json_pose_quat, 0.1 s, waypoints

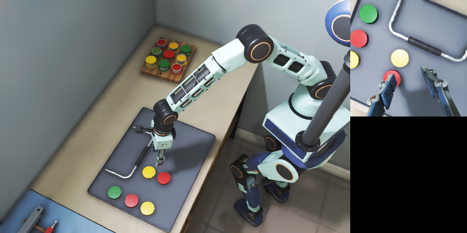R 263 574 880, 5 14 -99, 91 -42 -2, 58. Base. Camera -281 912 2072, 45 -35 -82, -62 -79 0
{"arm": {"position": [0.263, 0.574, 0.880], "rotation": [0.047, -0.840, -0.537, -0.059], "gripper": 0.058}, "base": [0.000, 0.000, 0.000]}

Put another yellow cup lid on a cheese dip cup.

{"arm": {"position": [0.197, 0.650, 0.873], "rotation": [0.049, -0.810, -0.580, -0.066]}}
